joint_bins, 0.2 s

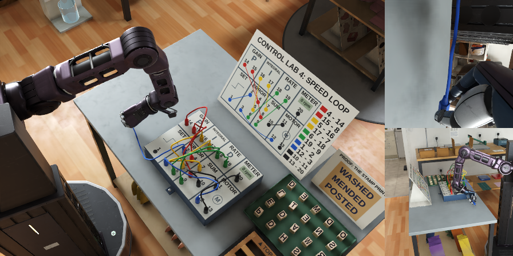R joints 19 119 -106 108 3 63 -57, 89 -380 36, 64 34 -68, -51 86 -5, 2, tips 13 29 104, 13 50 106, 6 38 53, -8 34 48, -18 34 43. Torso joints 581. Base. Camera -690 -292 1170, 49 -21 -85, -39 -92 1

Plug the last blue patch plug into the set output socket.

103 153 151 148 117 117 157 0 128 128 128 128 129 128 127 127 129 128 129 128 128 128 129 128 128 128 128
